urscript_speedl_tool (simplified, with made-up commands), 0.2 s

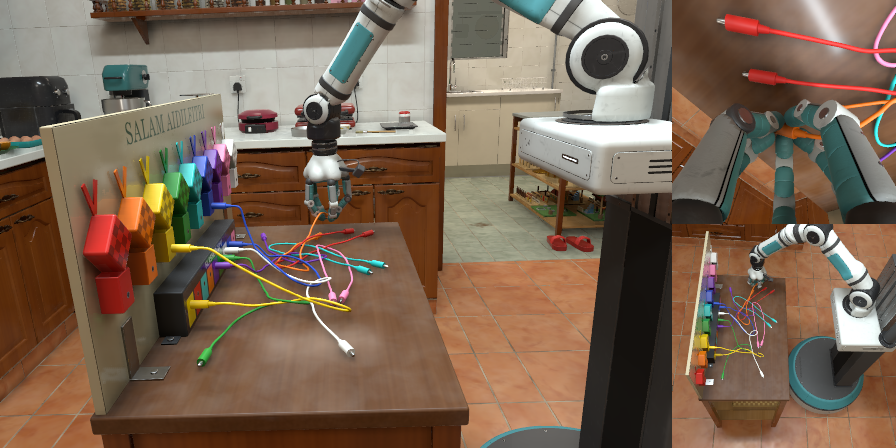R -30 332 1205, 2 100 5, -100 1 5, 11, tips 0 -13 146, 16 -7 145, 9 14 145, -6 9 146, -16 -6 143. Base. Camera 1184, -1 28 96, 100 4 0

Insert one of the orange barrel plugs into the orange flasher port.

speedl(in_tool([0.001, -0.001, -0.003, 0.00, 0.00, 0.00]), a=5)
rq_move(254)
set_thumb([0.000, 0.000, 0.000])
set_index([0.000, 0.000, 0.000])
set_middle([0.000, 0.000, 0.000])
set_ring([0.000, 0.000, 0.000])
set_little([0.000, 0.000, 0.000])
set_base([0.000, 0.000, 0.00])
